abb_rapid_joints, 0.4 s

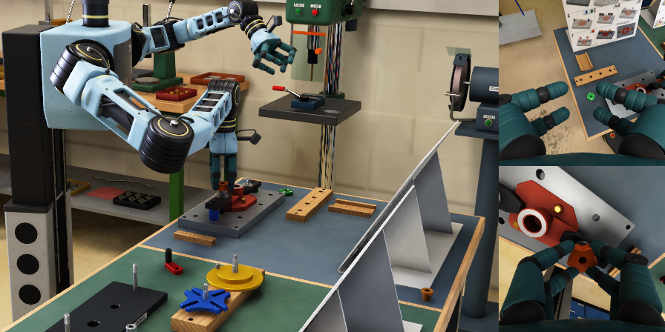R joints 60 35 -72 119 -112 101 -23, 373 -82 103, 0 0 -100, 20 -98 1, 18, tips 19 -16 129, 19 18 130, -19 11 129, -19 -10 128. L joints 68 80 -49 119 -82 61 -92, 511 238 331, 56 -49 -67, -65 -76 0, 29, tips 19 23 109, 19 -23 109, -19 -23 109, -19 22 109. Torso joints 780. Base. Camera 510 -1755 655, -4 96 -29, 100 5 3
T_ROB_R: MoveAbsJ [59.8,35.0,-71.9,119.4,-112.2,101.5,-23.3], vmax, fine, tool0;
T_ROB_R: g_MoveTo 17.8;
T_ROB_R: Set_thumb [19.2,-16.2,129.1];
T_ROB_R: Set_index [18.6,17.7,129.9];
T_ROB_R: Set_middle [-18.6,11.0,128.8];
T_ROB_R: Set_ring [-18.6,-10.2,128.0];
T_ROB_L: MoveAbsJ [68.3,79.7,-49.2,119.0,-82.2,60.8,-92.1], vmax, fine, tool0;
T_ROB_L: g_MoveTo 29.1;
T_ROB_L: Set_thumb [18.5,22.7,108.9];
T_ROB_L: Set_index [18.6,-22.7,109.2];
T_ROB_L: Set_middle [-18.6,-22.9,108.7];
T_ROB_L: Set_ring [-18.6,22.4,109.0];
Set_torso [779.6];
Set_base [0.0,0.0,0.0];

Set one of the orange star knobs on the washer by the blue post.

T_ROB_R: MoveAbsJ [58.3,34.6,-70.1,119.4,-112.6,102.7,38.5], vmax, fine, tool0;
T_ROB_R: g_MoveTo 2.8;
T_ROB_R: Set_thumb [17.9,10.4,114.4];
T_ROB_R: Set_index [18.6,-23.9,100.1];
T_ROB_R: Set_middle [-17.6,-18.0,111.0];
T_ROB_R: Set_ring [-17.6,19.1,108.1];
T_ROB_L: MoveAbsJ [68.6,79.7,-49.1,119.0,-82.1,61.1,-91.9], vmax, fine, tool0;
T_ROB_L: g_MoveTo 29.0;
T_ROB_L: Set_thumb [18.5,22.1,108.8];
T_ROB_L: Set_index [18.6,-22.9,109.3];
T_ROB_L: Set_middle [-18.6,-23.0,108.6];
T_ROB_L: Set_ring [-18.6,22.5,108.9];
Set_torso [777.9];
